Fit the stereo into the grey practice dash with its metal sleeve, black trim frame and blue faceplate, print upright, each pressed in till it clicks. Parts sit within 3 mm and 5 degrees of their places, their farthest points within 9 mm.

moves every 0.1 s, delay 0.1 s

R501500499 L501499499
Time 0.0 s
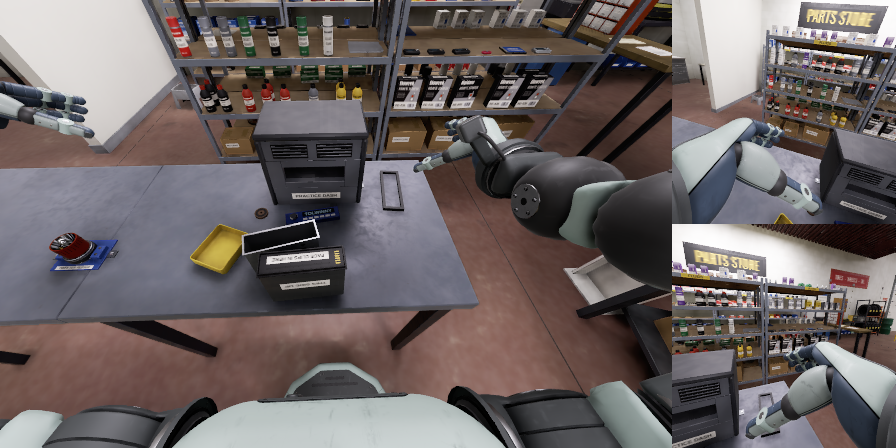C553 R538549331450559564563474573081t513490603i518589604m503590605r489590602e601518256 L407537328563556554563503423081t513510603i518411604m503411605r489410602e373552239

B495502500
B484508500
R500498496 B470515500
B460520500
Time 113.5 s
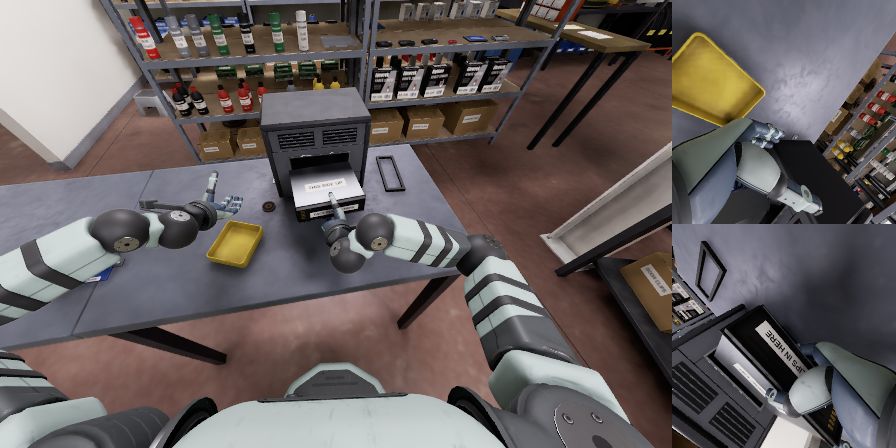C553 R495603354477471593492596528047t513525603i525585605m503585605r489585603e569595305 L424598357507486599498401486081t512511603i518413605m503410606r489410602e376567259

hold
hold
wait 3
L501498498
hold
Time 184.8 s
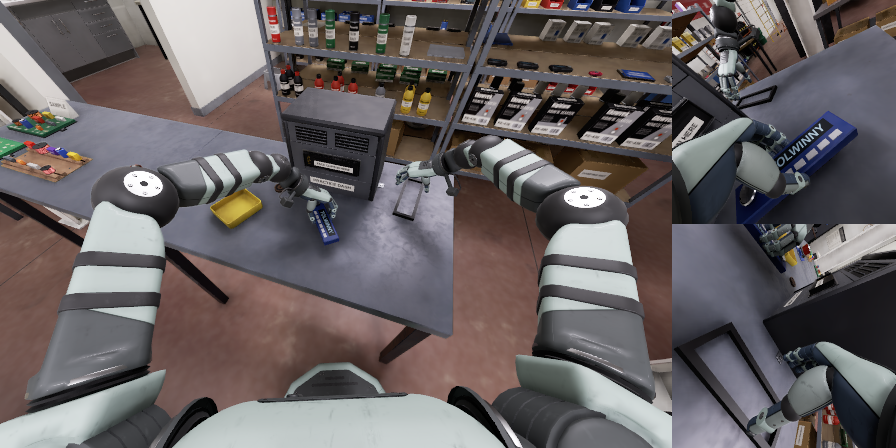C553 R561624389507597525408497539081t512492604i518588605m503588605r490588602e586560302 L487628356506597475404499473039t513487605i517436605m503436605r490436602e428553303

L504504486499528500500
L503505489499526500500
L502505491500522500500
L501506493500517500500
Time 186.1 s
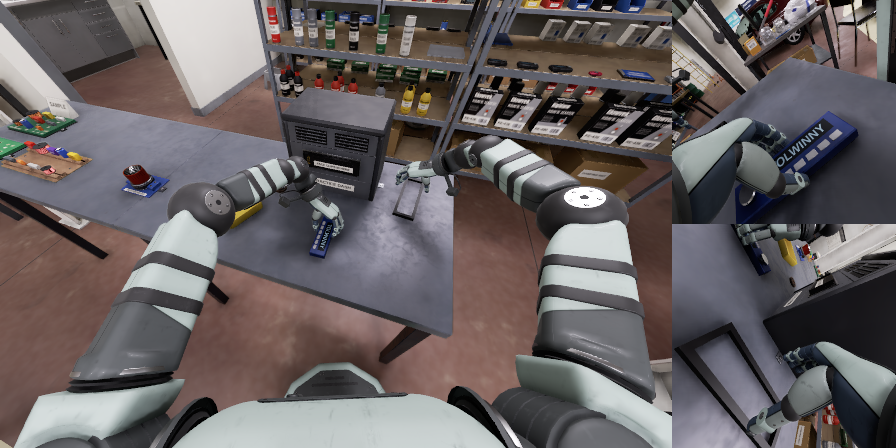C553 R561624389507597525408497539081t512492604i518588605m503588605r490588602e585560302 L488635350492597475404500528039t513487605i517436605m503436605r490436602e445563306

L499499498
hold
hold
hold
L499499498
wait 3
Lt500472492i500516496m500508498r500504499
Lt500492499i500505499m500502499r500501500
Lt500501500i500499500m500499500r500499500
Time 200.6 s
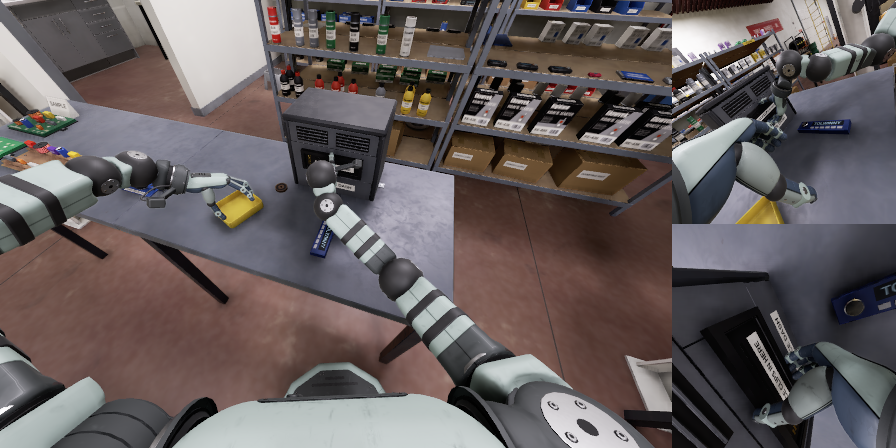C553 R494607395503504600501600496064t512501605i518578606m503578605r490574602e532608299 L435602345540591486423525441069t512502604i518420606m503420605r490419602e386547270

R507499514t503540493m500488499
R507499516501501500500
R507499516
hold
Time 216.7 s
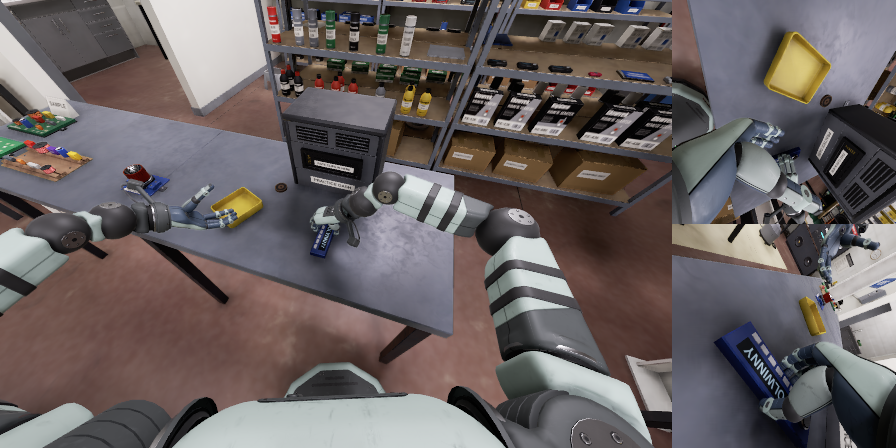C553 R491635351502599516404497527040t512512604i518564605m503565605r490563602e573578308 L425600347579487560489401492081t512510603i518411604m503410605r489410602e373566247

Rt502530492i499484497m500491498
hold
Rt502528493
hold
Rt501526494i500486497m500492498r500498500
Rt501524494i500487497
Rt501522495m501493498
Ri500488498
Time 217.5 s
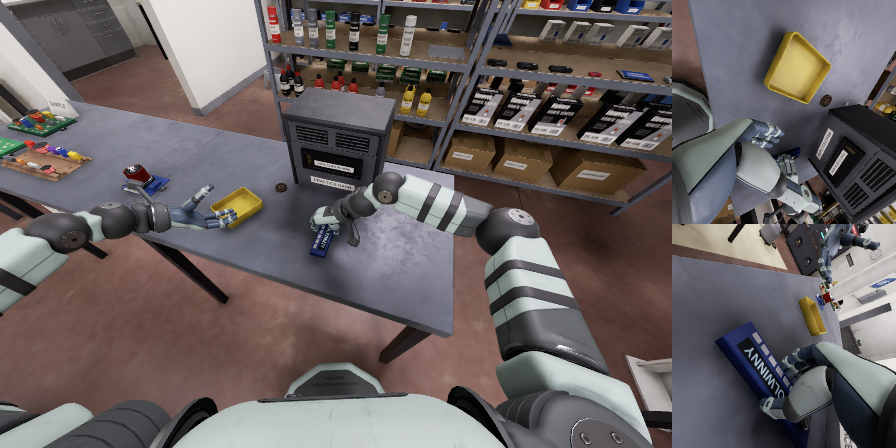C553 R491635351502599516404497527039t512513604i517565605m503565605r489563602e573578308 L425600347579487560489401492081t512510603i518411604m503410605r489410602e373566247

hold
hold
Rt501523495
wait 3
R501494499498506503500t502527493i500484497m500491498r500497500
R502487500496513506500t503537487i499479495m500488497r501495499e504506498
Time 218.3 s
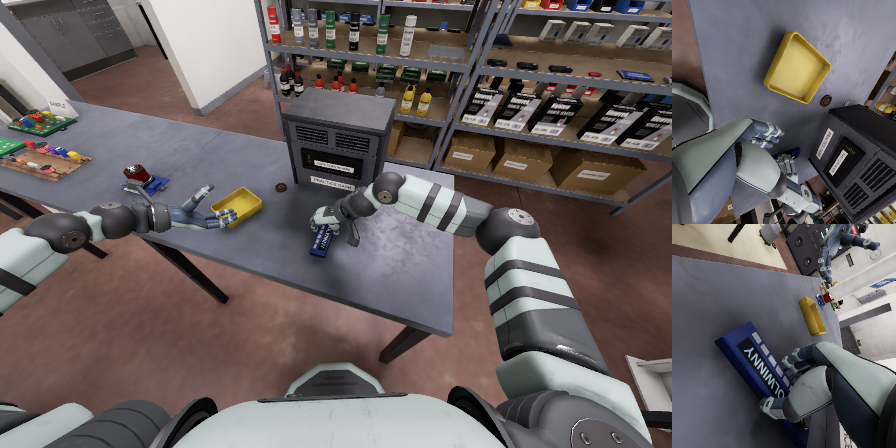C553 R491635351501599516404497528039t512513604i518565605m504565605r489563602e573578308 L425600347579487560489401492081t512510603i518411604m503410605r489410602e373566247

R502482501494518509500t503538486i499478494e507505497
R502479502493522511500t504539485i499477493m500486496e508501497
R500476504492524512500e505500498
R498475507492524512500
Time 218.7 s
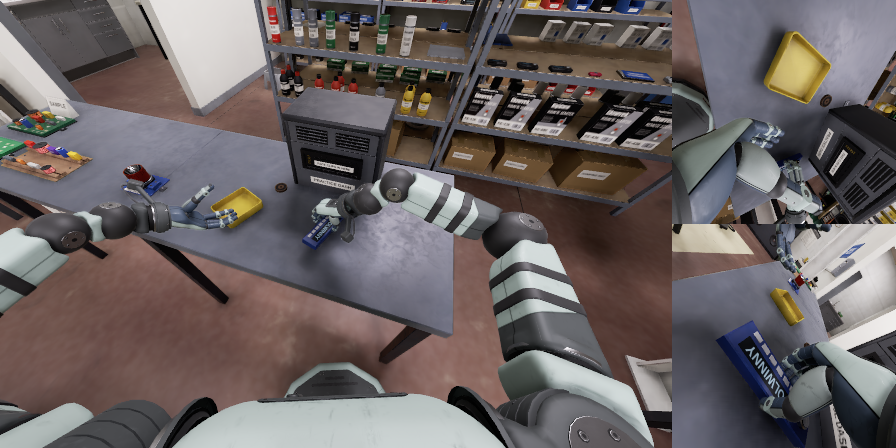C553 R491627352491599508417488555038t513514604i517565605m503565605r490563602e577579307 L425600347579487560489401492081t512510603i518411604m503410605r489410602e373566247

R497477509492524513500
R497478509492524513500
R498480509492524514500
R497482509492524515500e496505501
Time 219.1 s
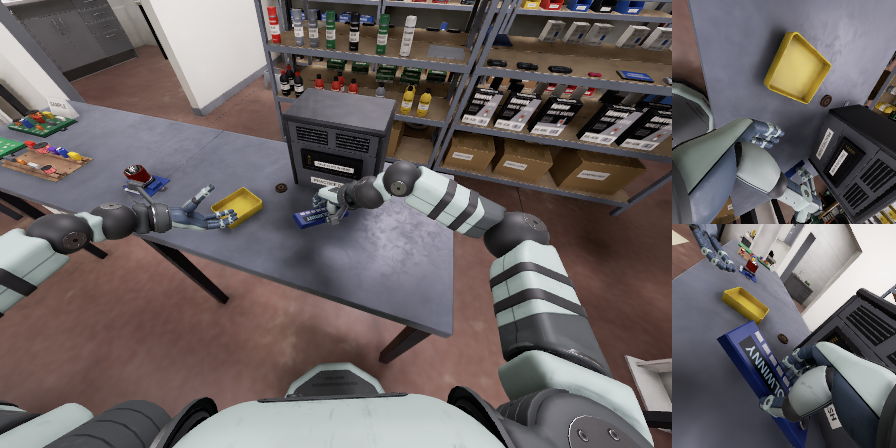C553 R489618356474596502445483582038t514514604i517565605m503565605r490562602e577579307 L425601347579487560489401492081t512510603i518411604m503410605r489410602e373566247

R497486509492523516500e496510500
R497488509492522516500
R498490509492522517500
R498492508493522517500
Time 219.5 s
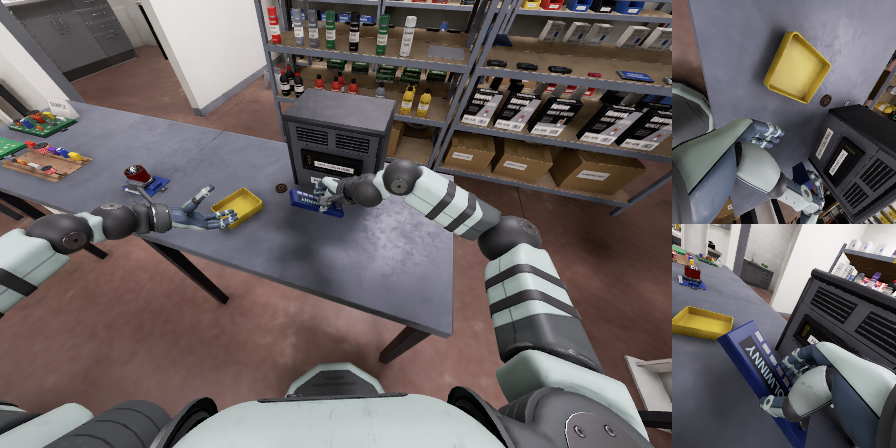C553 R486612361452588504480485597038t514514604i517565605m503565605r490562602e576582307 L425601347579487560489401492081t512510603i518411604m503410605r489410602e373566247

R497493507494522518500t502539485
R497493506494522519500
R499495506494522519500e494516499
R499496506495521519500e493519498
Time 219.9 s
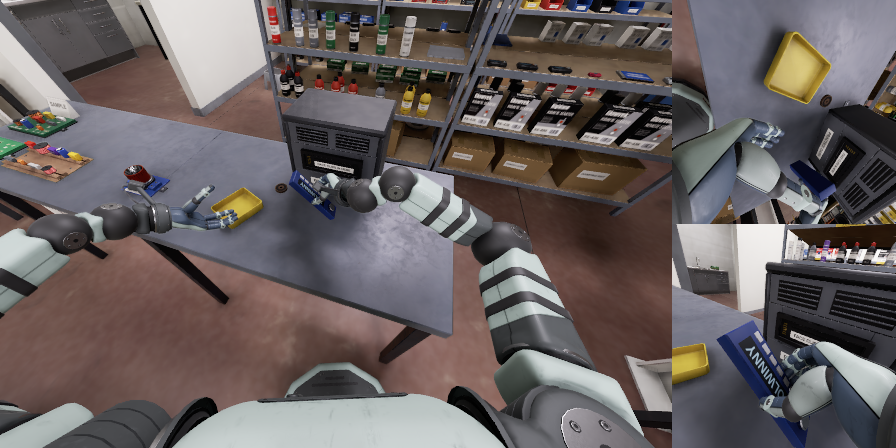C553 R484609364433573515516494599038t513514605i517565605m503565605r490563602e575586307 L425601347579487560489401492081t512510603i518411604m503410605r489410602e373566247

R498498505496520520500
R499497504496521520500
R500498503496521520500
R499499503497520520500
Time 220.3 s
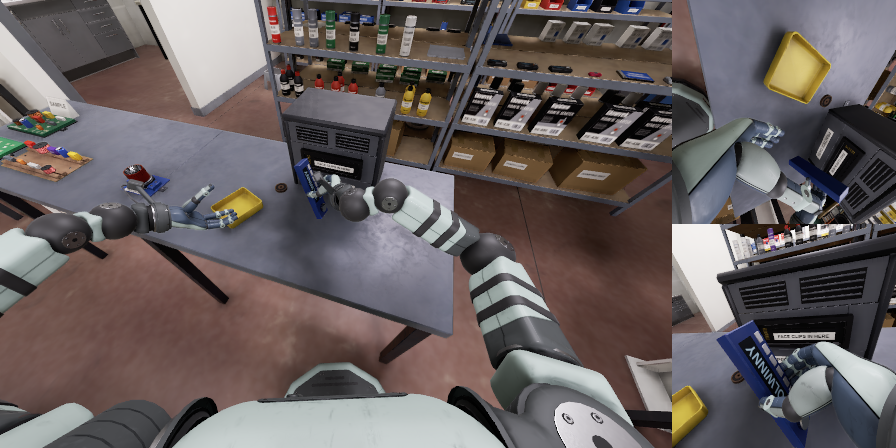C553 R483607368422553534545509589038t513514604i517565605m503565605r490563602e572593305 L425600347579487560489401492081t512510603i518411604m503410605r489410602e373566247

R499500502498520521500
R499500502498520521500
R500501502497520521500
R501501501497519521500
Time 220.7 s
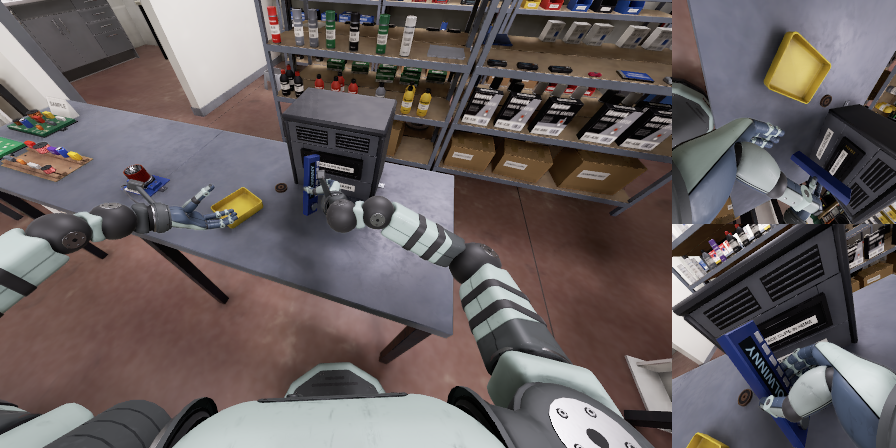C553 R482607370423530556564530571038t513514604i517565605m503565605r490563602e568600304 L425600347579487560489401492081t512510603i518411604m503410605r489410602e373566247

R500501501498519521500
R501501501498519521500
R501501501498519522500
R502502502498519522500
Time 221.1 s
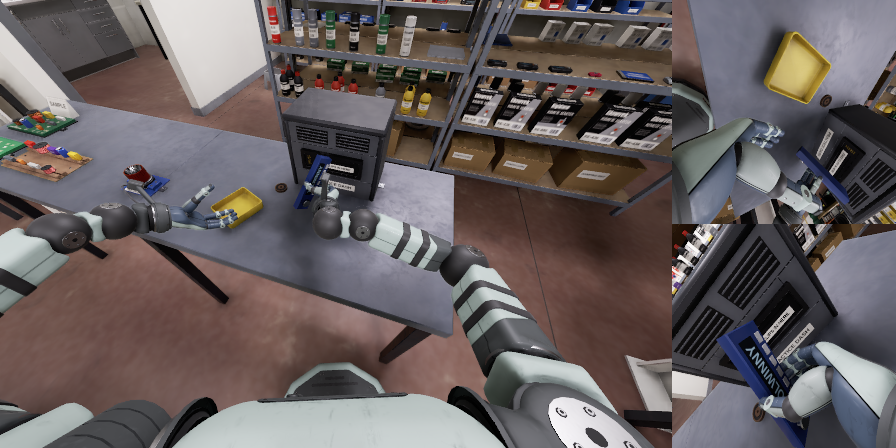C553 R483607372436510576568554550038t513514604i517565605m503565605r490563602e564602304 L425600347579487560489401492081t512510603i518411604m503410605r489410602e373566247

R503502502499519522500
R504502503499519522500t501539485r500496500
R504501503498518522500
R504501504498518523500
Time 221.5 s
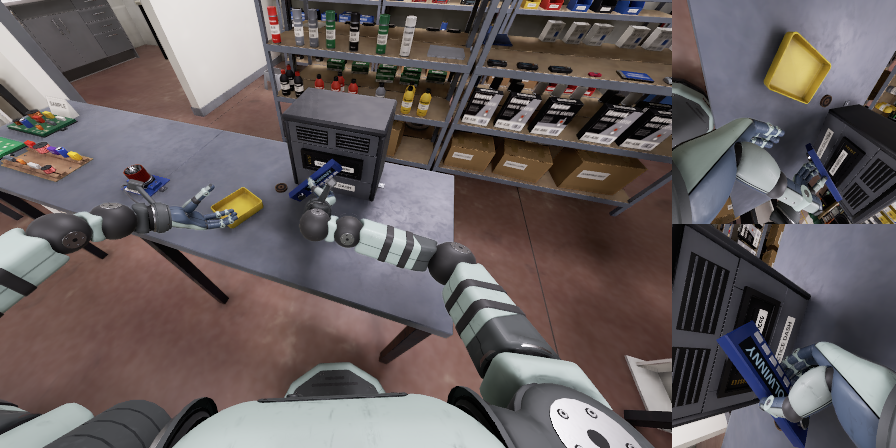C553 R484608374459494591558576531038t512514604i517565605m503565605r490563602e558601305 L425600347579487560489401492081t512510603i518411604m503410605r489410602e373566247

R506500506498519522500
R507500507497519522500
R508499509496518521500
R508498510495517521500
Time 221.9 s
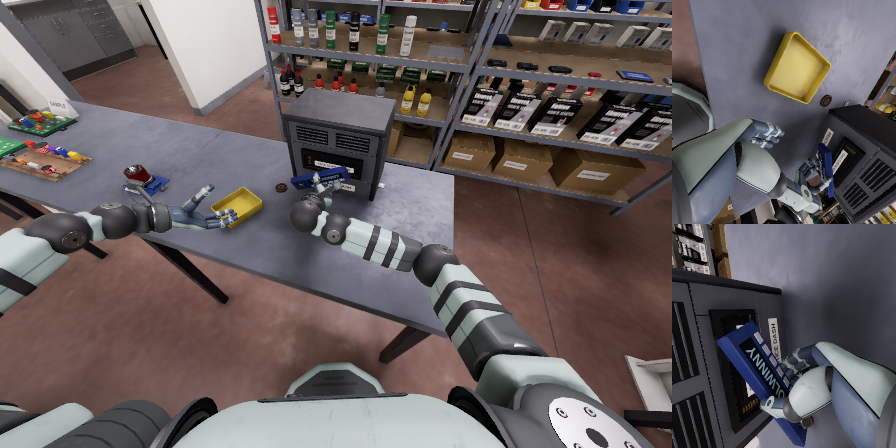C553 R487608377489489599535593514038t511514604i517565605m503565606r489563602e550603305 L425600347579487560489401492081t512510603i518411604m503410605r489410602e373566247

R508496511495515519500
R506497511495512516500
R504498509495509513500
R503499507496507510500
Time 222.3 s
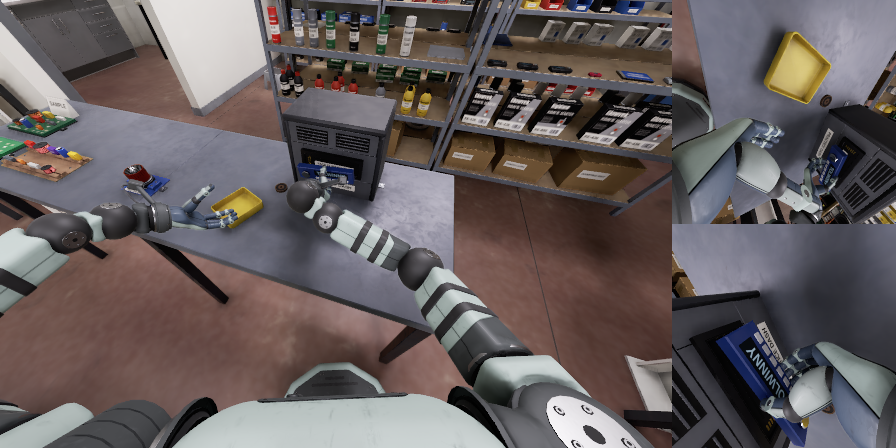C553 R491607382512497599511599501038t511514604i517565605m503565606r489563602e542604303 L425600347579487560489401492081t512510603i518411604m503410605r489410602e373566247

R503499503498504506500
hold
Rt504539485i500477494r500495499
hold
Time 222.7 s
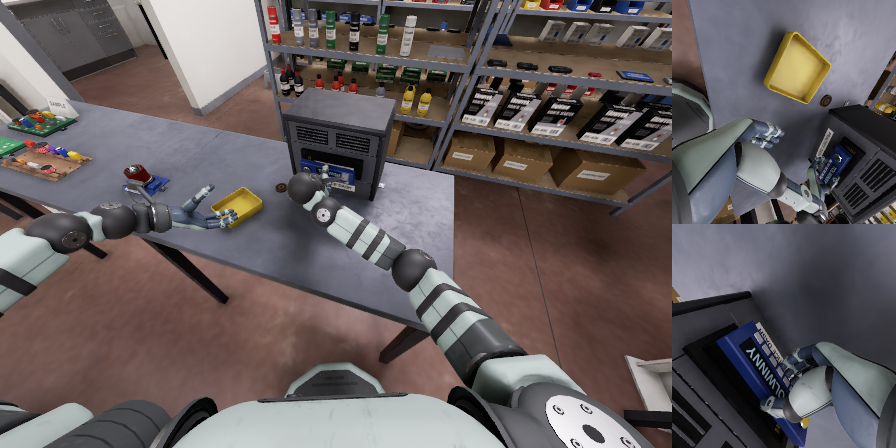C553 R491607384517501599504600498038t511514604i517565605m503565606r489563602e539604303 L425600347579487560489401492081t512510603i518411604m503410605r489410602e373566247

hold
hold
hold
R501499499
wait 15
Rt505539485
hold
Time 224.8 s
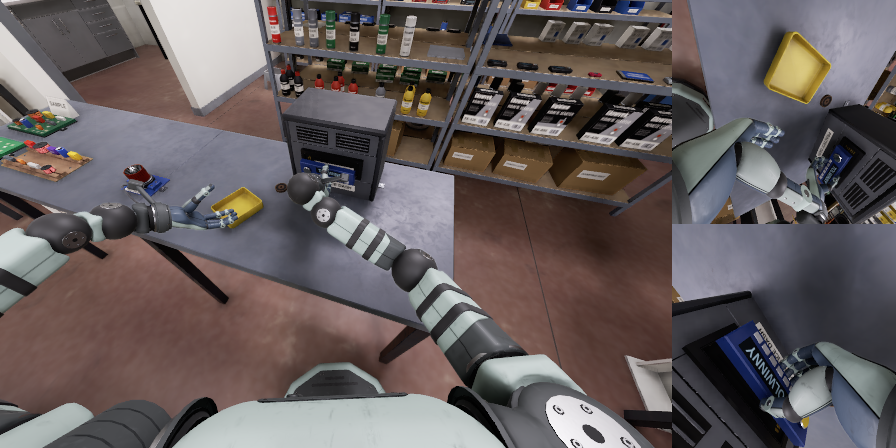C553 R491607384517501599504600498038t512514604i518565605m503565606r489563602e539604303 L425600347579487560489401492081t512510603i518411604m503410605r489410602e373566247

hold
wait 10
Rt502539485r500495499
hold
hold
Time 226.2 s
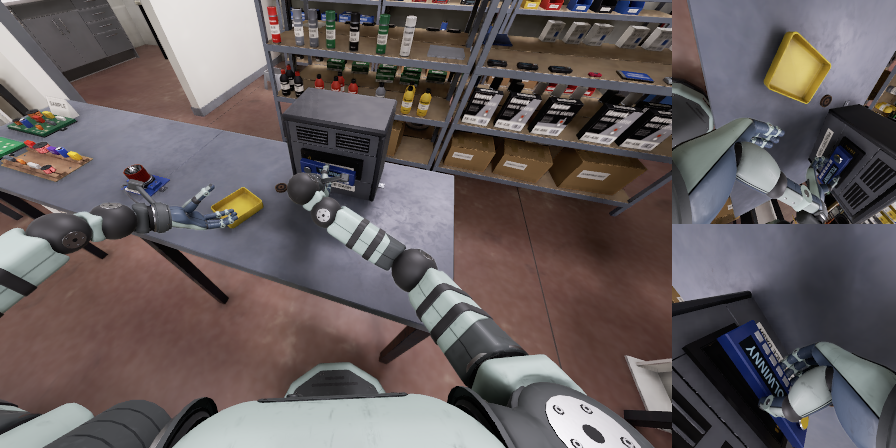C553 R491607384517501599504600498038t514514605i518565605m503565606r489562602e539604303 L425600347579487560489401492081t512510603i518411604m503410605r489410602e373566247

hold
hold
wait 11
Rt501539485m501486496
hold
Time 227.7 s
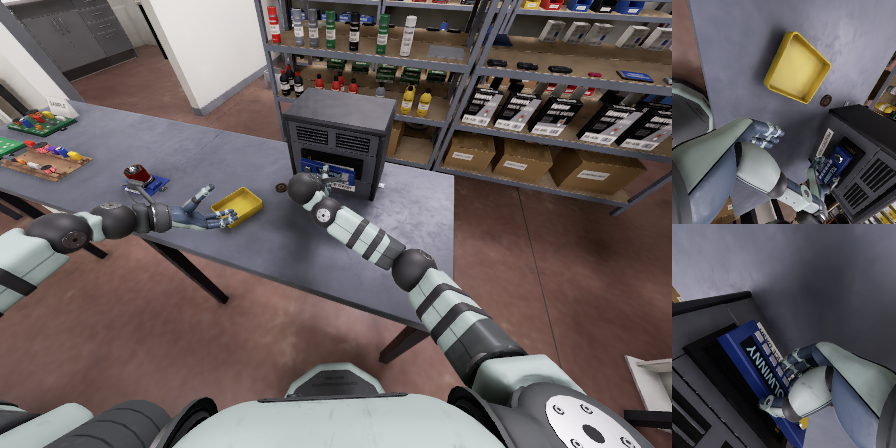C553 R491607384517501599504600498038t513514605i518565605m503565606r489562602e539604303 L425600347579487560489401492081t512510603i518411604m503410605r489410602e373566247

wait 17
Rt504539485r501495499
hold
hold
hold
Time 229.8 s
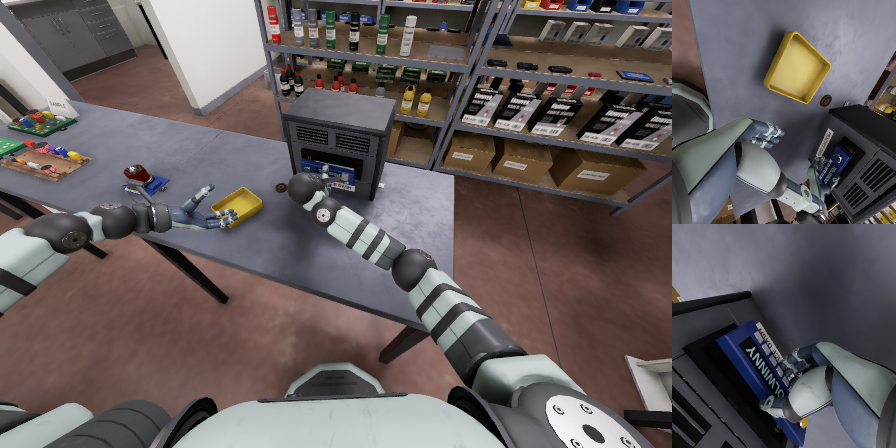C553 R491607384517501599504600498038t513514604i518565605m504565606r489562602e539604303 L425600347579487560489401492081t512510603i518411604m503410605r489410602e373566247

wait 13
R502499502500498501500
R504498506499496501500
R505499507499496501500
R504499507500497501500
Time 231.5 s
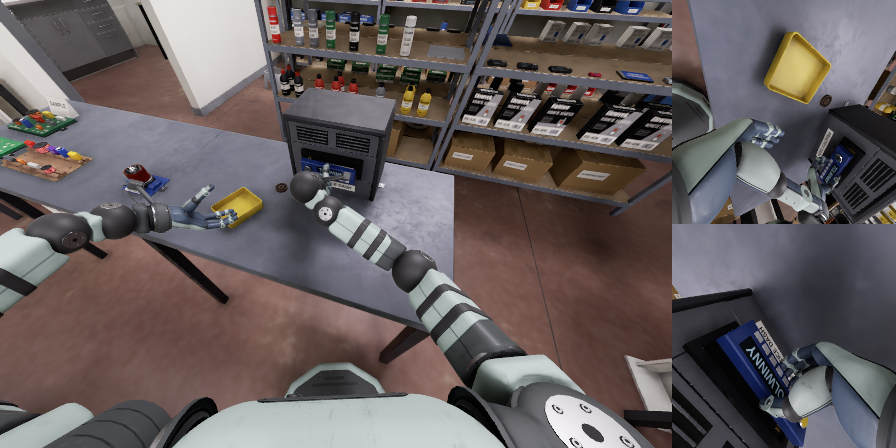C553 R492607385514502599503600497038t513514604i518565605m504565606r489562602e539605302 L425600347579487560489401492081t512510603i518411604m503410605r489410602e373566247

R504499506500498501500
R503499504
R503499504500499500500
R503499504
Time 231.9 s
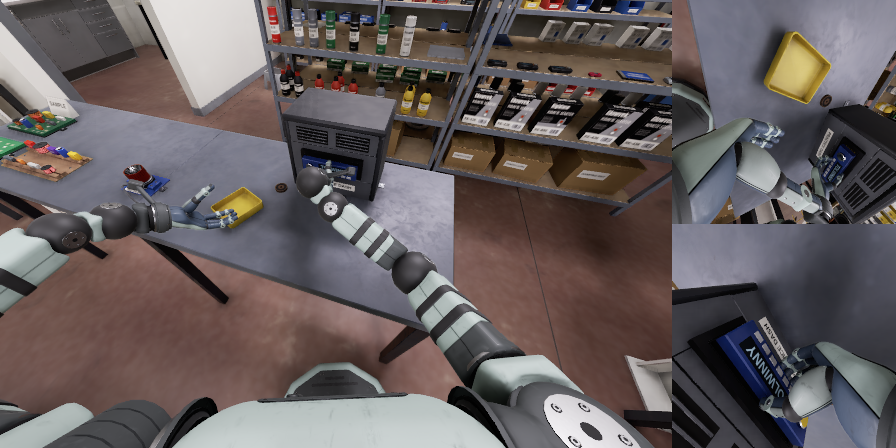C553 R493607388511503599502600497038t513514604i518565605m504565606r489562602e539606302 L425600347579487560489401492081t512510603i518411604m503410605r489410602e373566247

R502499503
R502499502
R502498503
R502499503
